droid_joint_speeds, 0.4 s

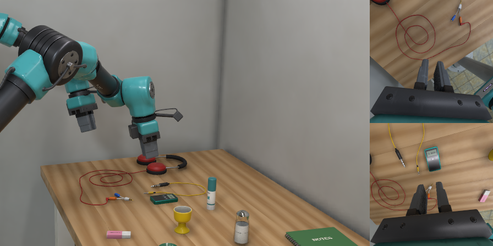R joints -21 48 80 -33 55 59, 742 -72 156, 17 -8 -98, -34 -94 1, 22. L joints -9 36 86 -2 52 -51, 685 185 181, 9 -33 -94, -88 -48 8, 15. Camera -213 -1309 653, 64 73 -25, 76 -65 4

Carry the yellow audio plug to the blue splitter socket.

[0.01, 0.35, -0.26, -0.17, -0.10, 0.36, 0.77, 0.02, 0.10, -0.04, 0.28, 0.00, -0.83, 0.84]
